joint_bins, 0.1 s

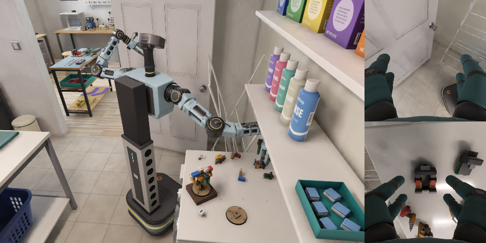R joints -22 67 40 61 64 -98 103, 257 -703 67, -5 7 -100, -81 -58 0, 67, tips 19 -42 131, 19 42 131, -19 41 131, -19 -42 131. L joints 103 116 -48 121 -60 90 -93, 318 415 457, 71 -22 -66, -31 -95 -2, 112, tips 19 66 131, 19 -66 131, -19 -66 131, -19 66 131. Torso joints 735. Base. Camera -772 -1054 958, 61 58 -54, 69 -73 -1

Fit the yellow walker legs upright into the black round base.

129 127 125 127 128 131 128 154 128 128 128 128 128 128 128 128 128 128 128 128 128 128 128 128 128 128 128 255 128 128 128 128 128 128 128 128 128 128 128 128 128 128 128 128
